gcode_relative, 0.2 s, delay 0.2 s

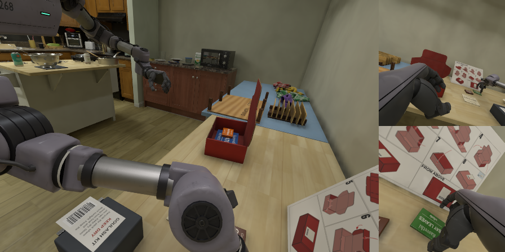R 599 -451 863, 0 0 -100, 76 -65 0, 53, tips 15 0 125, 25 93 125, 5 43 74, -11 40 66, -27 38 59. L 380 250 1046, 6 -86 -50, -96 9 -26, 33, tips 15 -23 124, 23 -71 125, 5 -71 125, -13 -71 122, -33 -72 109. Base. Camera 478 -542 1241, 7 90 -44, 100 -4 7

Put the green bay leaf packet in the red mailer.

T1 G91 G1 X0.0 Y-0.1 Z-9.0 A0.0 B0.0 C0.0 S53.5
T2 G91 G1 X0.0 Y0.0 Z0.0 A0.0 B0.0 C0.0 S33.4
